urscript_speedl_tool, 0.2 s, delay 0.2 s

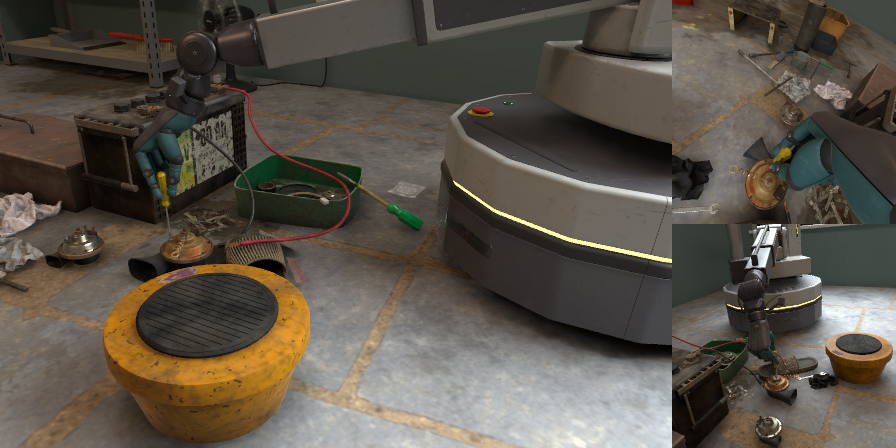R -274 368 849, 23 93 -30, -95 28 14, 0, tips 15 42 122, 26 61 123, 5 45 120, -8 29 64, -17 31 56. Camera 517, 1 45 89, 100 -3 0

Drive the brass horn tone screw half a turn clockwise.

speedl(in_tool([-0.001, 0.001, 0.003, 0.06, -0.07, -0.25]), a=5)
rq_move(255)
set_thumb([0.000, 0.006, 0.000])
set_index([0.000, 0.000, 0.000])
set_middle([0.000, -0.005, 0.000])
set_ring([0.000, 0.000, 0.000])
set_little([0.000, 0.000, 0.000])
